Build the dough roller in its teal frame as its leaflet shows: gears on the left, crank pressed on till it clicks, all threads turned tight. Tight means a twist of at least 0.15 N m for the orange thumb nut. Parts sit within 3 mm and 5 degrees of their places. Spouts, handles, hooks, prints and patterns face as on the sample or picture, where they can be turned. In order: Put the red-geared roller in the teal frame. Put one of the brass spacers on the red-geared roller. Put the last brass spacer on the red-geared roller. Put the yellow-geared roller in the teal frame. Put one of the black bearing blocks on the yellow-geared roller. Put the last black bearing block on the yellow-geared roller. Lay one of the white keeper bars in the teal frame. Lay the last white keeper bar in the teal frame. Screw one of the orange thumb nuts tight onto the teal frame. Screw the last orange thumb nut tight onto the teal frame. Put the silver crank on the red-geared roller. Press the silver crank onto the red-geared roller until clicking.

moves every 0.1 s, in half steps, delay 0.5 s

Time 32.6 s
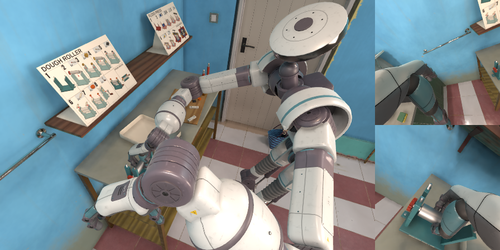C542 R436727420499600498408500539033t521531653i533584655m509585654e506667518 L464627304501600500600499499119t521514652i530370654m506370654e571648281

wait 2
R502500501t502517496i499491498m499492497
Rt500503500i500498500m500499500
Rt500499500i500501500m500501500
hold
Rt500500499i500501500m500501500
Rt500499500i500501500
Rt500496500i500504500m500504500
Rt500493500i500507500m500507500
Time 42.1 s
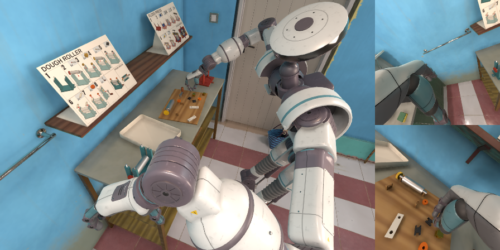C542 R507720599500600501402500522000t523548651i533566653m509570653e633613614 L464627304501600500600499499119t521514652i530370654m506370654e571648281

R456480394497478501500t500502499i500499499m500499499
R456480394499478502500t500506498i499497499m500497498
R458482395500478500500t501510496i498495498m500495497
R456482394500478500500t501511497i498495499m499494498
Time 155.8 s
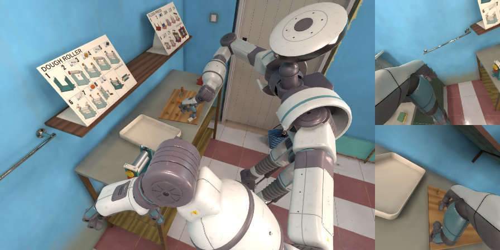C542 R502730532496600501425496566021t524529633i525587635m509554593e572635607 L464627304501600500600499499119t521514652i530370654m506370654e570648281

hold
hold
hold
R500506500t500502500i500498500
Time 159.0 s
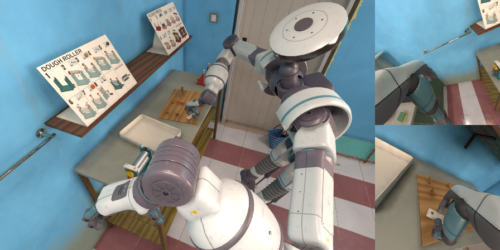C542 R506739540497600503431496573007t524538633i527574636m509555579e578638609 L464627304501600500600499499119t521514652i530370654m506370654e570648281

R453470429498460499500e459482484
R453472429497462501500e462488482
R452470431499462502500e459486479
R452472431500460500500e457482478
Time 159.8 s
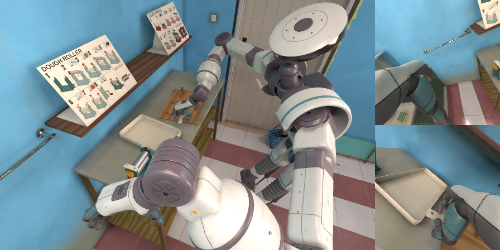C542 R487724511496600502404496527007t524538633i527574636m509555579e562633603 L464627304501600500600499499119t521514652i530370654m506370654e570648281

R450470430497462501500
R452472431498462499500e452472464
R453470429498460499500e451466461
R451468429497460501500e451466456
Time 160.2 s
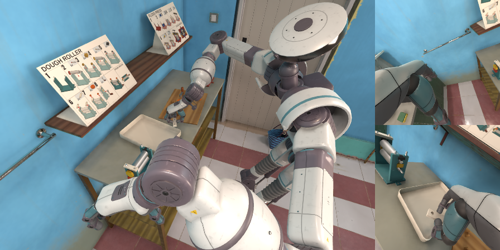C542 R477718496496600501400496498007t524538633i527574636m509555579e552628598 L464627304501600500600499499119t521514652i530370654m506370654e570648281

R450470430499462502500e451468455
R452470431500462500500t502508498e451464450
R453470429498460499500e451462446
R453474429498460499500e450464441
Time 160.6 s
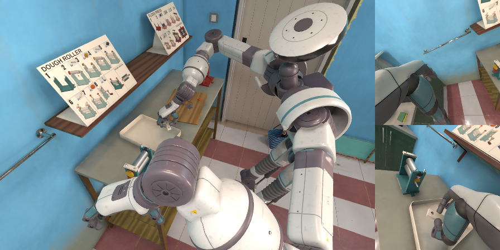C542 R467712481497600499405497470007t524538633i527574636m509555579e542624590 L464627304501600500600499499119t521514652i530370654m506370654e570648281

R453478429498462499500e450470437
R454480426497462501500e450480432
R461490424500462500500
R466494424500462500500
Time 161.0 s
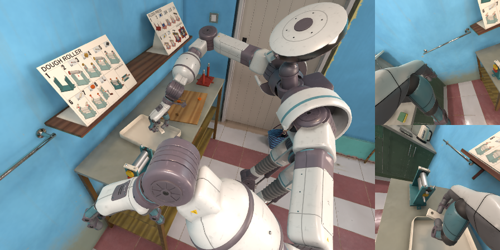C542 R457706466497600499417497444007t524538633i527574636m509555579e531616580 L464626304501600500600499499119t521514652i530370654m506370654e570648281

R469500427497464501500
R479510446497474501500
R487514469499484502500e483524474
R494514487
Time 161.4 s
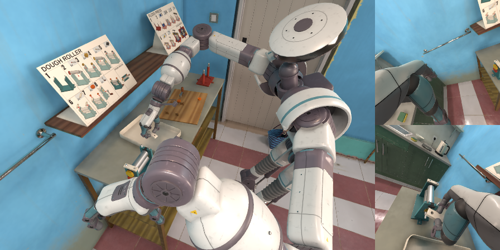C542 R448702451498600497437496423007t525538633i527574636m509555579e521609567 L464627304501600500600499499119t521514652i530370654m506370654e570648281

R499512497
R502512501
hold
R500502500
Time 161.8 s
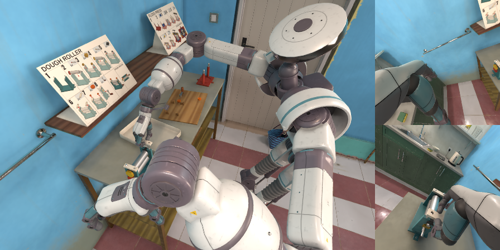C542 R442702437499600497455496411007t525538633i527574636m509555579e512616555 L464627304501600500600499499119t521514652i530370654m506370654e570648281

hold
hold
hold
R500500500
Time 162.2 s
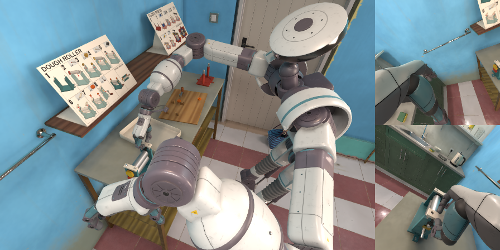C542 R442705436498600497457496410007t525538633i527574636m509555579e511617553 L465627304501600500600499499119t521514652i530370654m506370654e570648281

R500504500498498499500
R500508500
R499510502
R500508500
R500510500
R500512500
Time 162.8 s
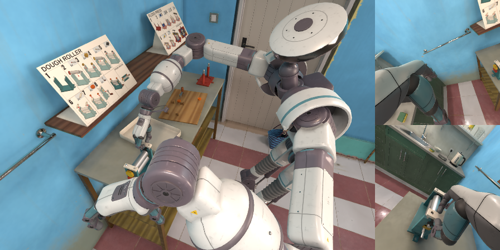C542 R442705436498600496457496410007t525538633i527574636m509555579e511618553 L464627304501600500600499499119t521514652i530370654m506370654e570648281

R500512500
R500510500
R499510502
R499510502
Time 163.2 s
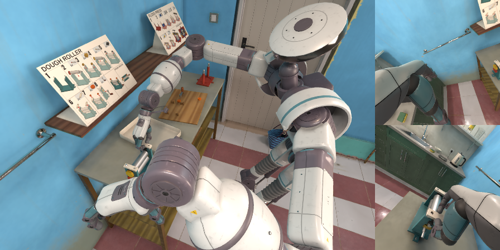C542 R441707436498600496457495410007t525538633i527574636m509555579e511619553 L464627304501600500600499499119t521514652i530370654m506370654e570648281

R500510500
R500508500
hold
hold
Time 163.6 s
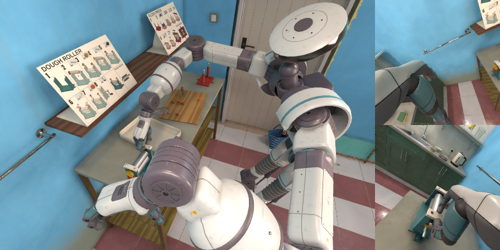C542 R442709436499600496457495410007t525538633i527574636m509555579e511621553 L464627304501600500600499499119t521514652i530370654m506370654e570648281

Rt502506498i501493497
R500502500499502497500t500502499i500498499
Rt500499500i500501500e499494497
R500502500500500500500
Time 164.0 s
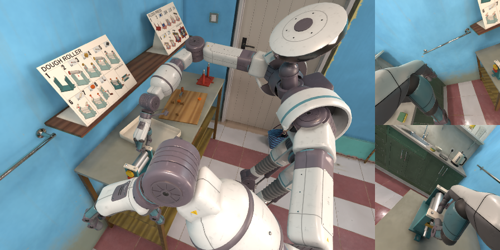C542 R442711436498600496457495410007t525538633i527574636m509555579e510622553 L464627304501600500600499499119t521514652i530370654m506370654e570648281

R500500500t500499500i500501500
Rt500499500i500501500
Rt500497500i500503500
Rt500493501i499508499m500499504
Rt500495500i499507499m500499508
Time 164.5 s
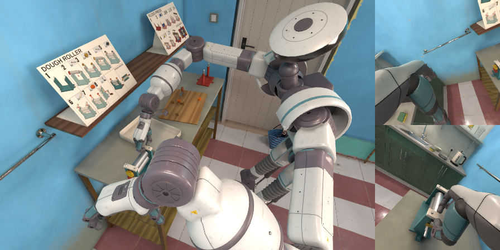C542 R442711436499600495457495410008t525537633i527575636m509555579e510622552 L464627304501600500600499499119t521514652i530370654m506370654e570648281

Rt500499500i499504500m500499511
R500496500t499503499
R500482500m500500506
R500462500t500502500i500499500
R500444500m500500502
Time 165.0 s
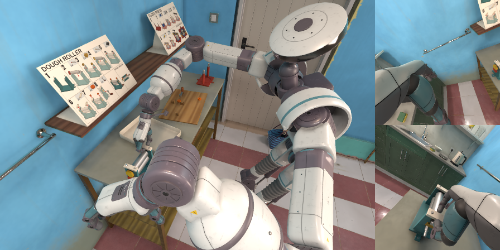C542 R442711436499600495457495410013t525533634i527579636m509555579e510621552 L464627304501600500600499499119t521514652i530370654m506370654e570648281

R500438500m500500501e506470507
R502446501e505472504
R500462500500498500500e502482501
R500482500
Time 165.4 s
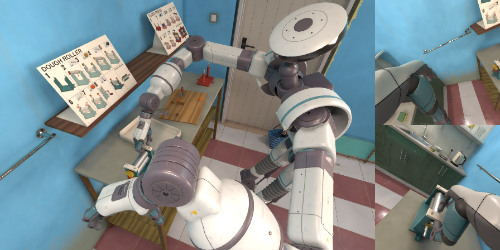C542 R442710436499600495457495410016t524533633i526583636m509554590e511621553 L464627304501600500600499499119t521514652i530370654m506370654e570648281

hold
hold
hold
hold
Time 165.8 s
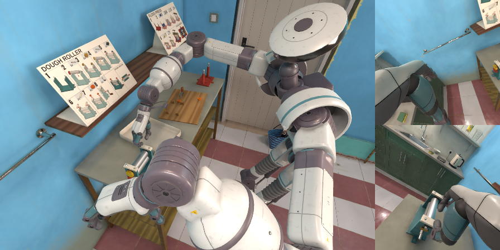C542 R442698437499600495457495410014t524534634i526582636m509554592e512615554 L464627304501600500600499499119t521514652i530370654m506370654e570648281

Rt500497505i499505507m499500506
Rt500484515i500520517m499502525
Rt499468519i501537518m498528550
Rt501459513i504539510m500567554
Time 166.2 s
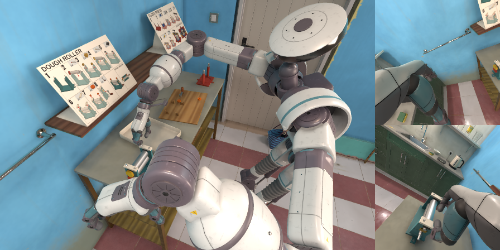C542 R441696437499600495458495410014t524534634i526582636m509554592e512614554 L464627304501600500600499499119t521514652i530370654m506370654e570648281

Rt499468505i506523503m501565537
Rt498482499i507507500m503550512
Ri505504499m502523500
Rt498497499
Ri501506498
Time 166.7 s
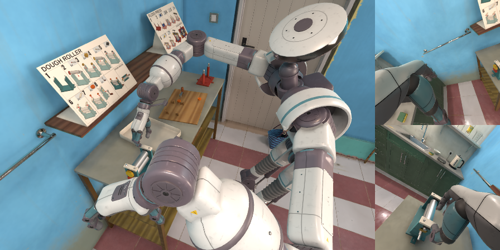C542 R442696437499600495458495410040t524519648i525603652m507557618e512614554 L464627304501600500600499499119t521514652i530370654m506370654e570648281

Rm500501500
R502500505t500508501i500498500m500496500
R511500526t500512501i500495500m500493500
R521500554t500514501i500492500m500490500
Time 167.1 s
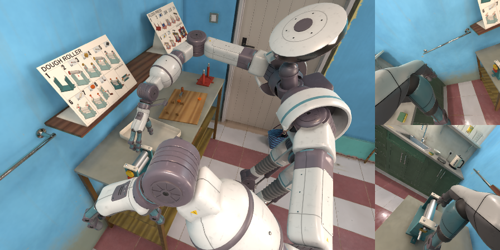C542 R442696437499600495458495410117t523487652i533624655m509626655e512614554 L464627304501600500600499499119t521514652i530370654m506370654e570648281

R533498584t499512500i501494498m500489500e544498567
R541500601t499511500m500489500e557496579
R546502607501502498500t500511500i501496498m500489500
R548510606t500511500i500494500m500489500
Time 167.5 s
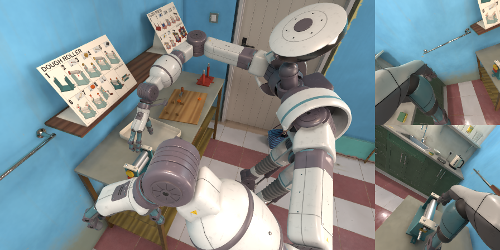C542 R442696437499600495458495410119t522487652i533626655m509630654e512614555 L464627304501600500600499499119t521514652i530370654m506370654e570648281

R549514604503500499500t500512500i500491500m500489500e574512579
R550518602t500512500i500489500m500489500e576512574
R552518601t500510500i500489500m500488500e581512571
R554520601t500508500i500489500m500488500e585520568
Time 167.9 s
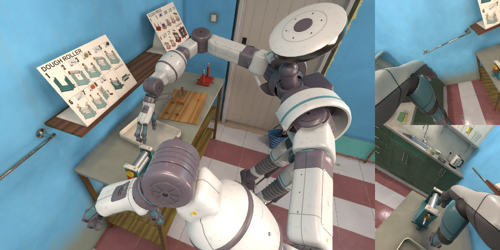C542 R448696452498600495457495410092t521504653i534615655m509617654e521614568 L464627304501600500600499499119t521514652i530370654m506370654e570648281

R552518601t500501500i500489500m500490500e587516563
R552520601t500501500i500494500m500496500
R550518600t500501500i500495500m500498500
R552522601503500497500i500496500
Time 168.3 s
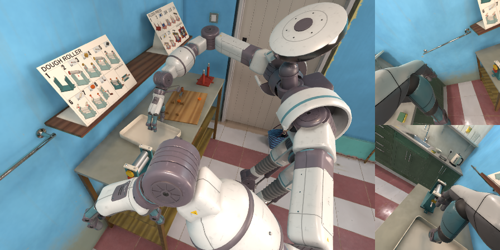C542 R458698474498600496457496410067t521518653i534606654m509603654e537616585 L464627304501600500600499499119t521514652i530370654m506370654e571648281

R552518601t500499500i500499500e589516540
R552518601t500504500i500498500m500497500e593512537
R552520601501502498500t500501500m500499500e596510534
R552520601t500503500
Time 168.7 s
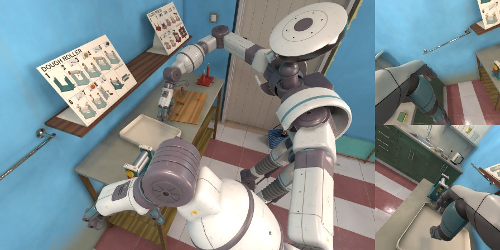C542 R469702495498600496457496410049t521523653i534594654m509591654e555620599 L464626304501600500600499499119t521514652i530370654m506370654e571648281

R550518600t500499500m500502500
R550518602503500499500t500500501m500501500
R552520601t500500501
R552520601t500501500
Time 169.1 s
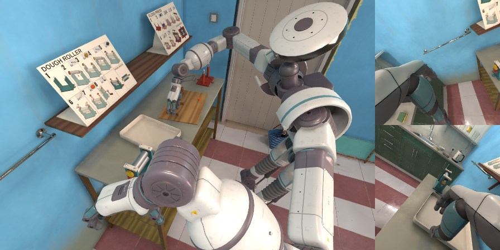C542 R480706517499600497457497410046t521524653i534591654m509590654e576624609 L464627304501600500600499499119t521514652i530370654m506370654e571648281

R552518601
R552520601t500500499
R552520601503500499500
R550520600
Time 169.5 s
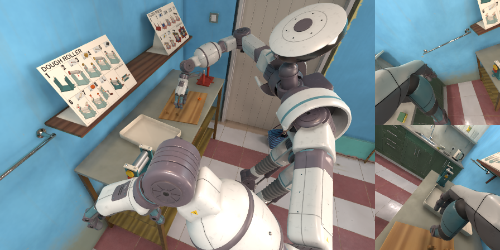C542 R491710538499600497456497410044t521526653i534590654m509590654e596628614 L464627304501600500600499499119t521514652i530370654m506370654e570649281

R550520600e562510497 Le500498500
R552520601e556512495
R552518601503502499500e552510495
R551524598503502497500e541506495
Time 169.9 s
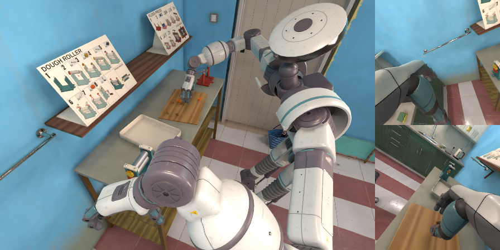C542 R503714560499600498456498410043t521527653i534590654m509590654e614630616 L464627304501600500600499499119t521514652i530370654m506370654e570649281

R545534587
R534544570
R523554546
R512558524
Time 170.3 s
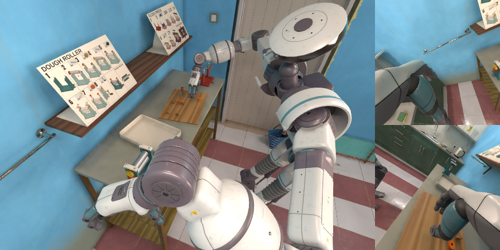C542 R513718581499600498456498410044t521526653i534590654m509590654e627631615 L464627304501600500600499499119t521514652i530370654m506370654e570648281

R503552508
R499536502
R500518500
hold
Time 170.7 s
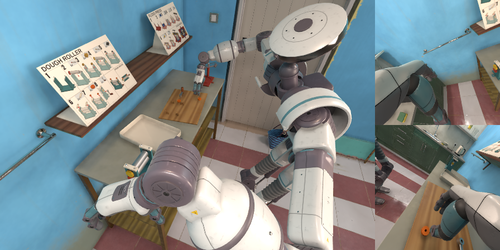C542 R523725599500600499456499410044t521526653i534590654m509590654e634632615 L465627304501600500600499499119t521514652i530370654m506370654e570648281

hold
R500500500
R500504500t500502500i500499500m500498500
R500512500t500504500i500496500m500496500
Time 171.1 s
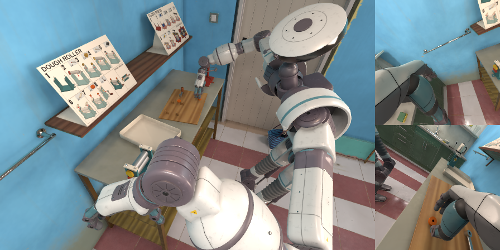C542 R524735602500600499456500410044t521526653i534590654m509590654e630632615 L464627304501600500600499499119t521514652i530370654m506370654e570648281

R502520501m500496500
R502524501t500503500i500496500m500496500
R500524500t500503500i500496500m500496500
R500518500t500503500i500496500m500496500
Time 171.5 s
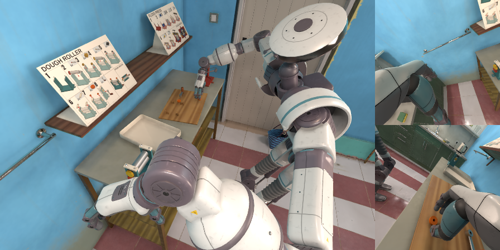C542 R525736602500600500456500410044t521526653i534590654m509590654e630632615 L464627304501600500600499499119t521514652i530370654m506370654e570648281

R500510500t500503500i500496500m500496500
Rt500503500i500496500m500496500
Rt500503500i500496500m500496500
Rt500503500i500496500m500496500
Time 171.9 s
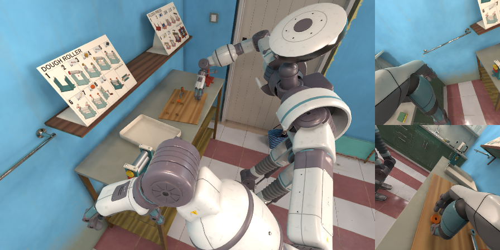C542 R525740603500600500456500410036t522530653i534586654m509586654e629632615 L464627304501600500600499499119t521514652i530370654m506370654e570648281

Rt500503500i500496500m500496500
Rt500504500i500496500m500496500
Rt499499500i500496500m500501500
R500502500t500501500i499500500m500499500
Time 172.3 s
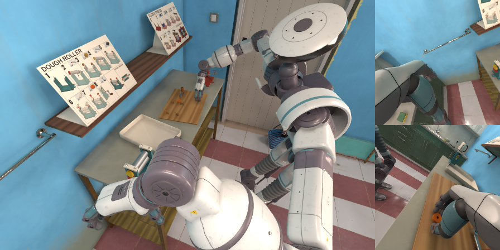C542 R525742602500600500456500410028t522533653i534581654m509581654e627632615 L464627304501600500600499499119t521514652i530370654m506370654e570648281

Rt500505499i499499499m500498499
Rt501509498i499498499m500496499
Rt501507498i500498499m500497499
Rt501507499
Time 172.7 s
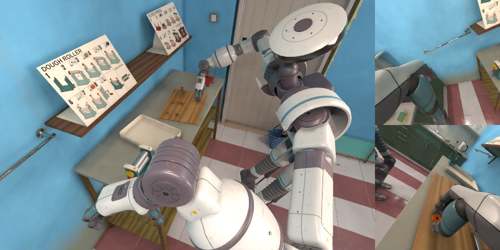C542 R525742602500600500456500410022t522535653i534577654m509577655e627632615 L464627304501600500600499499119t521514652i530370654m506370654e570648281

hold
Ri500497500m500496499
Rt500507498i500497499
hold
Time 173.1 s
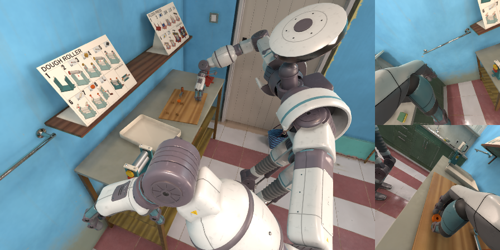C542 R525742602500600500456500410021t522535653i533576654m509577654e627632615 L464627304501600500600499499119t521514652i530370654m506370654e570648281

hold
R500480500
R499458497e524502494
R491442484t501508498i499497499m499496498e525504497
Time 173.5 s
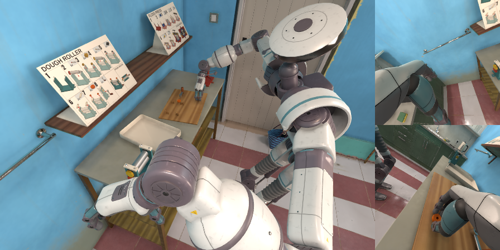C542 R525742602500600500456500410021t522536653i534577654m509577654e627632615 L464627304501600500600499499119t521514652i530370654m506370654e570648281

R482440465e513502499
R464452438t501509498i499496499m500495498e493498501
R453468414501502498500e471496503
R444476402e457496504
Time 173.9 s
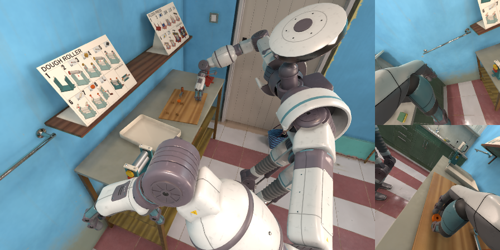C542 R525741602500600500456500410020t522536653i534576654m509577655e628632615 L464627304501600500600499499119t521514652i530370654m506370654e570648281

R443476400500504500500
R445476400i499495499m499495498
R447474401497502501500
R445474400497502501500
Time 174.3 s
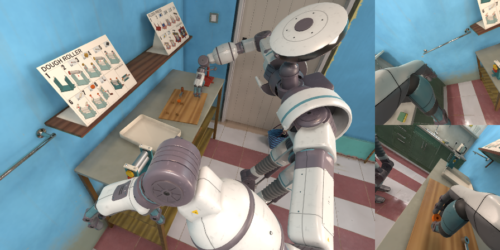C542 R521730595500600500455500411020t522536653i534576654m509577654e631632615 L465626304501600500600499499119t521514652i530370654m506370654e570648281

R445476400499504502500t501510498
R445478400499504502500
R445476400
R445474400499502502500
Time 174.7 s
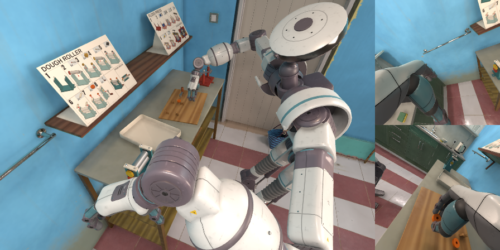C542 R510725575501600501453501411020t522536653i534576654m509577654e621631616 L464627304501600500600499499119t521514652i530370654m506370654e570648281

R445474400499504502500
R447476401e409486481
R445476400497502501500e408478478
R444474402499504502500
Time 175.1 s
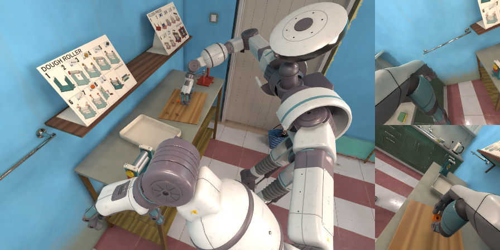C542 R498719554501600500451501413020t522537653i533576654m508577654e606629616 L464627304501600500600499499119t521514652i530370654m506370654e570648281

R445478400
R445474400499502502500
R445476400497502501500e407478458
R444476402499504502500e405474451
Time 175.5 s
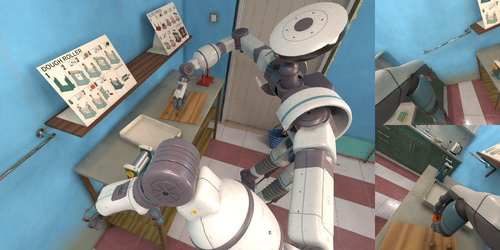C542 R487714533501600500450501414020t522537653i533576654m508577654e588627613 L464627304501600500600499499119t521514652i530370654m506370654e571648281

R445474400500504500500e406476445
R447476401e411480443
R445474400499502502500e413480437
R446478403499504502500e418480435
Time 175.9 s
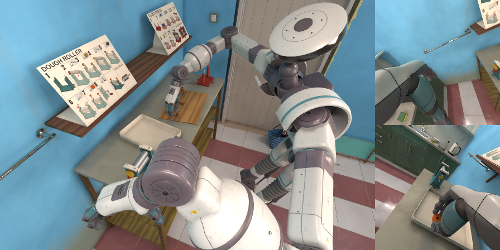C542 R475709511501600500448501415020t522537653i533576654m508577654e568623606 L464627304501600500600499499119t521514652i530370654m506370654e570648281

R445474400e421480429
R447476401499504502500t500509498e424484426
R448480399e426484421
R448484399499502502500e428486415
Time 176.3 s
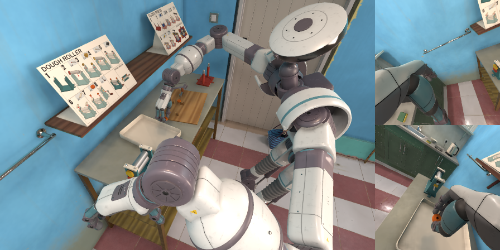C542 R463704490501600500446501416020t522537653i533576654m508577654e548618594 L464626304501600500600499499119t521514652i530370654m506370654e570648281

R449484397499502502500e434486413
R453492397499504502500e437494410
R454496395499504502500e440500407
R454500393499504502500e446500405
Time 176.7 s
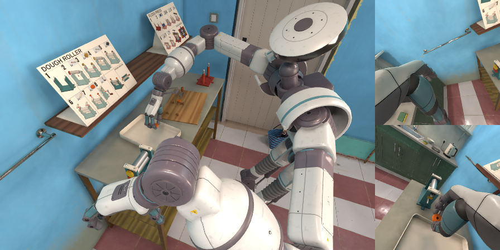C542 R452699469501600500444500417020t522537653i533576654m508577654e530614579 L464627304501600500600499499119t521514652i530370654m506370654e570648281

R457502392e451500403
R457500392499502502500e454504400
R458502395499504502500e460508400
R461504404e467510405
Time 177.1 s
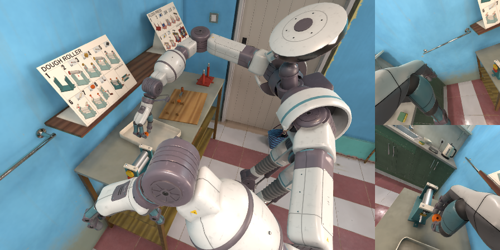C542 R441696448501600500443500418020t521536653i533576654m508577654e516611560 L464627304501600500600499499119t521514652i530370654m506370654e570648281

R464500417
R476508443499502502500
R487516469
R493516491
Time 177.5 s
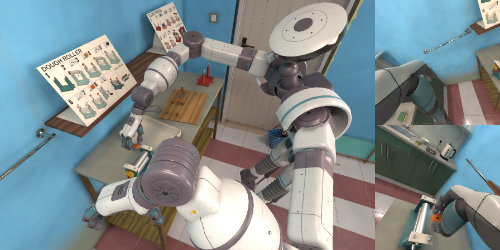C542 R432696425501600500441500419020t521536653i533576654m508577654e505612539 L464627304501600500600499499119t521514652i530370654m506370654e570648281

R497514501
R499510502
hold
R500502500
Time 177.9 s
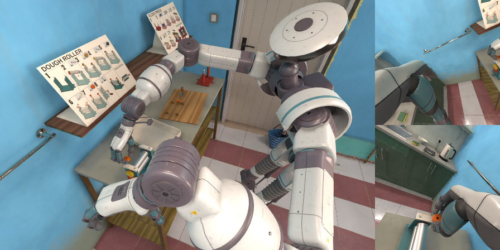C542 R425696407501600500440500420020t521536653i533576654m508577654e500615521 L464627304501600500600499499119t521514652i530370654m506370654e570648281

hold
hold
hold
R500502500
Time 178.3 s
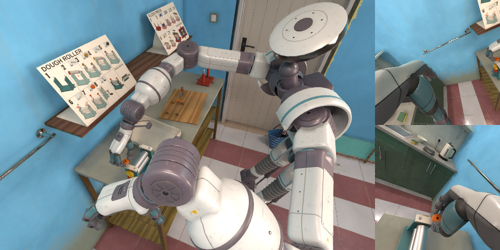C542 R424699406500600499439500421020t521536653i533576654m508577654e499617520 L464627304501600500600499499119t521514652i530370654m506370654e570648281

R500504500
R500506500502508501500
R500506500500522500500e500470489
R501506498500532500500
R500506500500536500500
